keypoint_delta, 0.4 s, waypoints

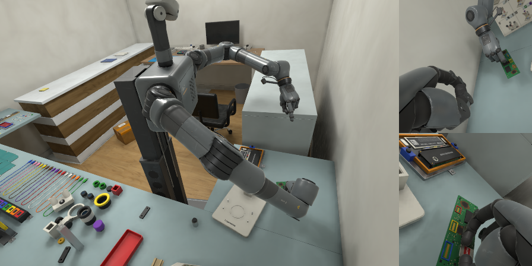R 292 793 548, 1 100 -2, 25 1 97, 4, tips 17 32 108, 25 60 109, 6 45 64, -14 43 56. L 366 562 881, 7 100 -6, -19 7 98, 0, tips 35 -77 94, 30 -110 121, 6 -40 64, -13 -37 59. Base. Camera 877, -7 58 81, 99 12 0

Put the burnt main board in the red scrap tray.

R430461594495501508502500496t502511495i499489494m500500500r500500501 L500500500t500500500i500500500m500500500r500500500 B500500500
